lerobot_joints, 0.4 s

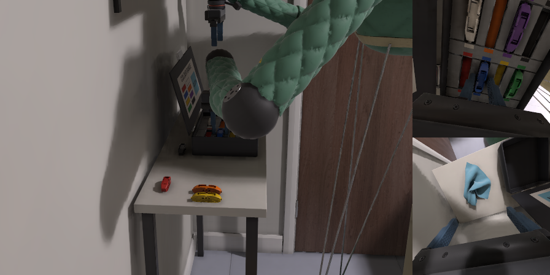R joints 15 47 -10 115 53 -114 27, 644 -450 255, 0 0 -100, 0 100 0, 110. L joints 40 32 -77 113 -134 92 -9, 547 21 60, 0 0 -100, -99 -10 0, 28. Torso joints 931. Base. Camera 274 1470 593, 20 -91 -35, -98 -21 -2
{"right_j1.pos": 15.5, "right_j2.pos": 46.5, "right_j3.pos": -10.1, "right_j4.pos": 114.6, "right_j5.pos": 53.3, "right_j6.pos": -113.6, "right_j7.pos": 26.6, "right_grip.pos": 100, "left_j1.pos": 40.4, "left_j2.pos": 32.0, "left_j3.pos": -76.6, "left_j4.pos": 113.2, "left_j5.pos": -133.9, "left_j6.pos": 91.8, "left_j7.pos": -8.9, "left_grip.pos": 25, "t1.pos": 930.8, "forward.pos": 0.0, "left.pos": 0.0, "turn_left.pos": 0.0}

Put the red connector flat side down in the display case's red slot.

{"right_j1.pos": 15.5, "right_j2.pos": 46.5, "right_j3.pos": -10.0, "right_j4.pos": 114.7, "right_j5.pos": 53.3, "right_j6.pos": -113.6, "right_j7.pos": 26.7, "right_grip.pos": 100, "left_j1.pos": 41.5, "left_j2.pos": 33.2, "left_j3.pos": -75.5, "left_j4.pos": 115.5, "left_j5.pos": -132.2, "left_j6.pos": 93.5, "left_j7.pos": -8.6, "left_grip.pos": 25, "t1.pos": 930.9, "forward.pos": 0.0, "left.pos": 0.0, "turn_left.pos": 0.0}
